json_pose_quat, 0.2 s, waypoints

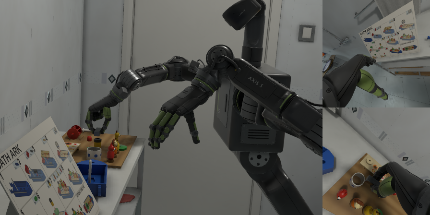R 496 -281 109, 4 -1 -100, 100 -9 4, 14, tips 16 31 124, 23 60 125, 6 60 125, -10 42 56, -22 42 51. L 296 401 268, -1 1 -100, -94 -35 0, 96, tips 15 12 123, 21 -106 124, 4 -106 125, -13 -107 122, -28 -104 102. Base. Camera 456 1646 613, -10 -97 -21, -99 8 6
{"right": {"position": [0.496, -0.281, 0.109], "rotation": [0.016, 0.738, 0.675, 0.011], "gripper": 0.014, "thumb": [0.016, 0.031, 0.124], "index": [0.023, 0.060, 0.125], "middle": [0.006, 0.060, 0.125], "ring": [-0.010, 0.042, 0.056], "little": [-0.022, 0.042, 0.051]}, "left": {"position": [0.296, 0.401, 0.268], "rotation": [0.001, -0.820, 0.572, 0.004], "gripper": 0.096, "thumb": [0.015, 0.012, 0.123], "index": [0.021, -0.106, 0.124], "middle": [0.004, -0.106, 0.125], "ring": [-0.013, -0.107, 0.122], "little": [-0.028, -0.104, 0.102]}, "base": [0.000, 0.000, 0.000]}

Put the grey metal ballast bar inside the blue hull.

{"right": {"position": [0.515, -0.167, 0.111], "rotation": [0.014, 0.727, 0.687, 0.013], "gripper": 0.000, "thumb": [0.018, 0.058, 0.114], "index": [0.021, 0.047, 0.120], "middle": [0.005, 0.048, 0.118], "ring": [-0.011, 0.042, 0.057], "little": [-0.021, 0.041, 0.052]}, "left": {"position": [0.296, 0.400, 0.268], "rotation": [0.000, -0.820, 0.572, 0.005]}, "base": [-0.001, 0.000, 0.000]}
